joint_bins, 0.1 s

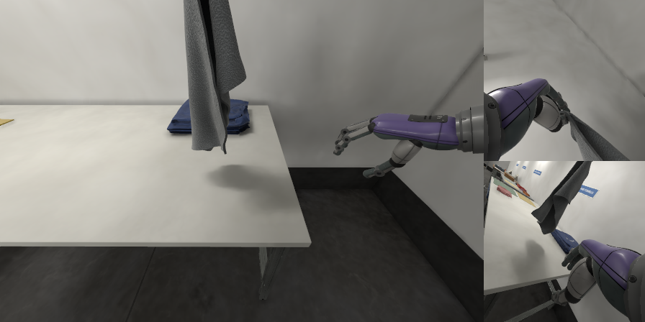R joints 124 91 -77 125 109 -43 -15, 471 -239 948, 24 24 -94, 66 67 34, 56, tips 15 12 124, 21 82 126, 4 82 125, -13 83 122. L joints 153 46 -67 95 75 -45 33, 590 73 1322, 67 -47 -58, -47 33 -82, 0, tips 14 -44 121, 21 -57 125, 4 -57 125, -13 -53 122. Torso joints 276. Base. Head 0 40. Camera 210 0 1167, 76 0 -64, 0 -100 0

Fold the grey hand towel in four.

128 128 128 128 128 128 128 148 128 128 128 128 128 128 128 128 128 128 128 128 128 128 128 128 128 128 128 0 128 128 128 128 128 128 128 128 128 128 128 128 128 128 128 128 128 128
